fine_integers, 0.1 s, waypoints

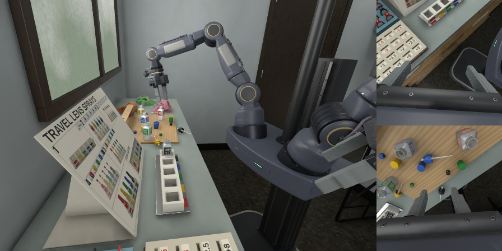R 411 -450 163, -15 22 -96, -81 -59 -1, 46. L 337 352 237, 29 -52 -81, -87 -48 0, 110. Base. Camera 678 508 410, -38 -85 -37, -92 39 6
41069,-44992,16322,-26738,13497,3547,4632,33655,35235,23688,23429,-13814,7686,11000,0,0,0

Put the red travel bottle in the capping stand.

39672,-52884,16293,-29180,11215,712,4632,33667,35267,23671,23428,-13811,7683,11000,46,-31,3
